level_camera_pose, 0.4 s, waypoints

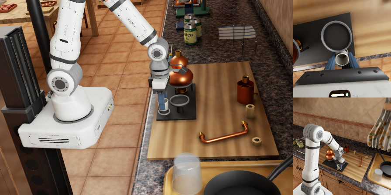R -17 724 1207, -1 100 0, -21 0 -98, 39. Camera 784, -6 50 87, 99 11 0
R496681552499600500479500402039

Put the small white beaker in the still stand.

R496682552500600500481500402034
